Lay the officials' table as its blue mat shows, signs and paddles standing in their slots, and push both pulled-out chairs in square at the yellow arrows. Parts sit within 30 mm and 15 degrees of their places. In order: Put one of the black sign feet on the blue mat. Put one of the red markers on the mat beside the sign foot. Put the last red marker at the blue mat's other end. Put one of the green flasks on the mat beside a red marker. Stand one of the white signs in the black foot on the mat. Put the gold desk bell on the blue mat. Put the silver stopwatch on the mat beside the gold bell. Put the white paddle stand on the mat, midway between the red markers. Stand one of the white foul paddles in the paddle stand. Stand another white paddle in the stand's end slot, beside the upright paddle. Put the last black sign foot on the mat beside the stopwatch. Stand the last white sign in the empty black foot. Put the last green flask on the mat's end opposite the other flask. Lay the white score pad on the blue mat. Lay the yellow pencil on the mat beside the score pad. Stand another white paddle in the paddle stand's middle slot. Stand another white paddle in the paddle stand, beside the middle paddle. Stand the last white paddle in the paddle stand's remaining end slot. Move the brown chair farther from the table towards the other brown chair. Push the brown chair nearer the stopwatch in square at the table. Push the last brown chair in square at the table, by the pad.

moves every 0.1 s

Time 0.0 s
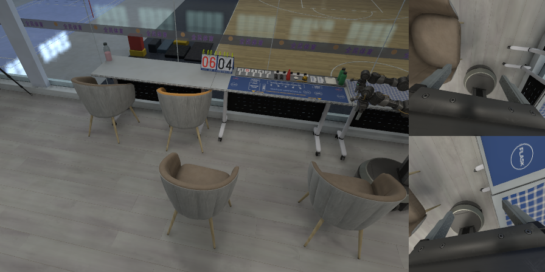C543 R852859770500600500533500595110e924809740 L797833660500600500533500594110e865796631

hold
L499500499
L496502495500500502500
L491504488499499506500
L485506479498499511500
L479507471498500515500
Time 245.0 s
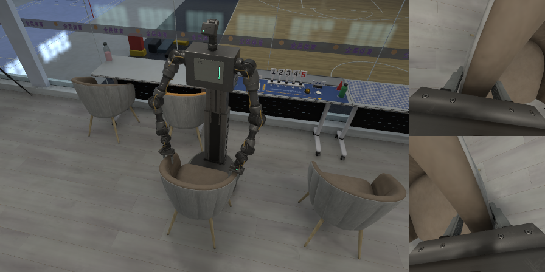C543 R417922610506594466405516528056e398802663 L546921566473594477408482535057e589810619

R504492488501500498500 L501494490501499499500
R502488483502500498500 L499490485502499499500
R499485479 L496487482502499499500
R497483481500501499500 L494485483502499499500
R498484485500501499500 L495486487501498499500
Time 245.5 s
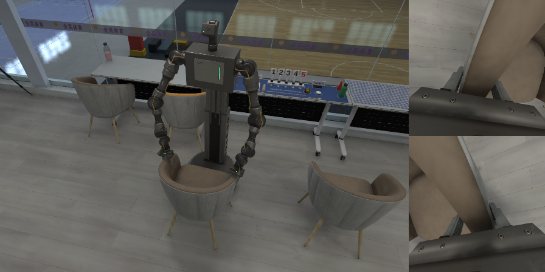C543 R416919604508595471405517528056e398800658 L546919560474595482408482535057e587809614

R499486490 L497488492
R501488493 L498490496
R501490497 L498491499
R502490498 L500485501
hold
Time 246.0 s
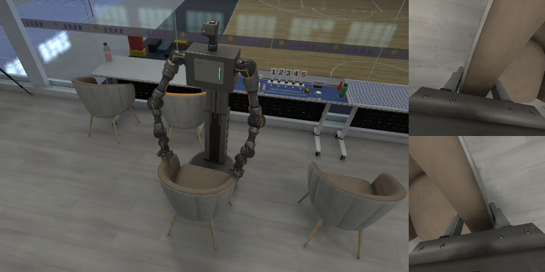C543 R415918602508595471405516528056e398799656 L545918559476595482408483534057e586808612

hold
hold
B500500502
B500500510
B499500521
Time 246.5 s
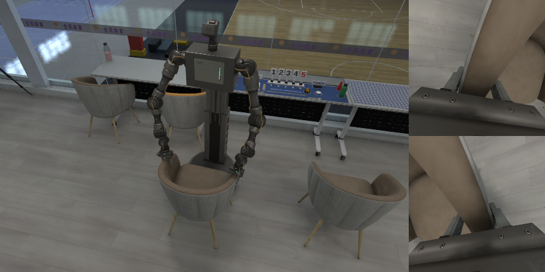C543 R416918601508595471405516527056e397799655 L546917558476595482407483534057e587808613

R504493498 B499500533
R506494497 L504489501 B499500544
L504487501 B499500553
L504485501 B498500562
R505494498 B498500568
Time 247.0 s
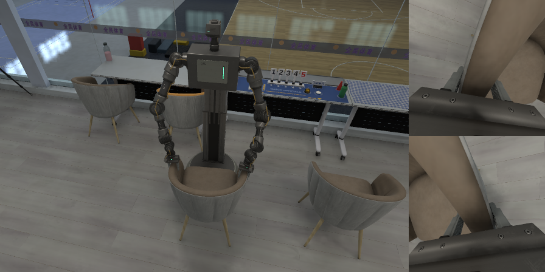C543 R431917587513596473402516512056e403799638 L566916566479595478403483518057e599808627

B498500575
B498500578
L501489502 B497500581
R504495499 B497500583
B498500584
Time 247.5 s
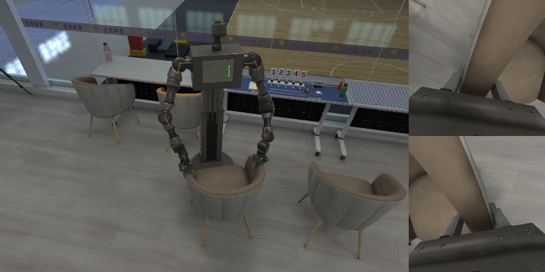C543 R466917568520596479403516480056e421799611 L601916591487595473402483487057e612808656

B498500581
B498500578
B497500573
R502495501 B498500566
B498500558
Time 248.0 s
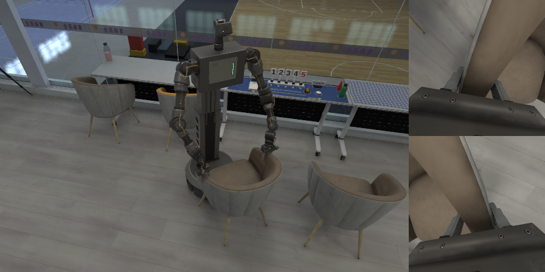C543 R495917562525596484411516458056e445799590 L621916617494595470408483464057e616808685

B498500549
L499488500 B498500539
R501495501 L498488500 B499500528
B500500516
R500495500 L498489499
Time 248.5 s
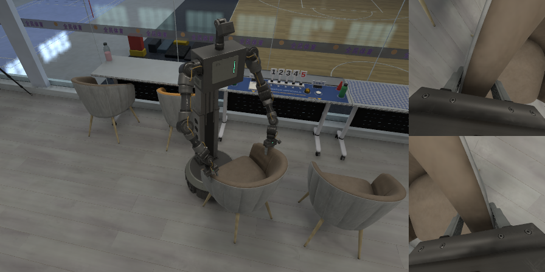C543 R512917562527596487417516447056e458799583 L629916632498595470414483452057e615808700

L498489499
hold
hold
R502495501
hold
